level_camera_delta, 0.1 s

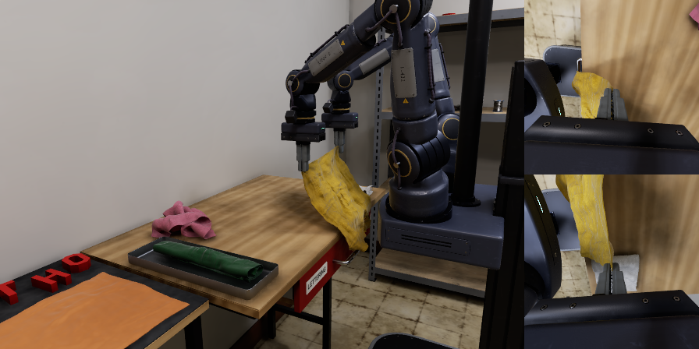R 251 233 1284, 1 100 0, -86 1 51, 2. L 106 234 1041, 0 100 0, -86 0 51, 2. Base. Camera 1219, -1 24 97, 100 3 0

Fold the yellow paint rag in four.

R475517514500500501501 L475517515500500501501 B500500500
